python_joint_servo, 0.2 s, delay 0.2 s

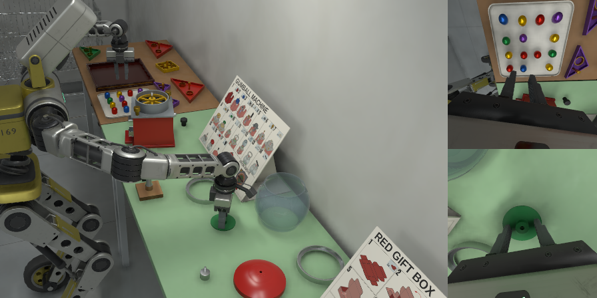R joints 94 57 -109 61 -80 78 33, 512 -469 15, 0 0 -100, -51 -86 0, 48. L joints 123 75 -110 110 -78 99 -71, 379 363 157, 0 0 -100, 97 -26 0, 26. Torso joints 319. Base. Camera 29 -1518 1024, 34 77 -54, 92 -38 5
right.servo_j([1.648, 0.990, -1.899, 1.057, -1.405, 1.364, 0.574])
right.gripper.move(0.048)
left.servo_j([2.145, 1.316, -1.915, 1.915, -1.365, 1.722, -1.239])
left.gripper.move(0.026)
torso.move(0.319)
base.move(0.000, 0.000, 0.000)

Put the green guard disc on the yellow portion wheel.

right.servo_j([1.645, 0.983, -1.897, 1.042, -1.397, 1.371, 0.565])
right.gripper.move(0.008)
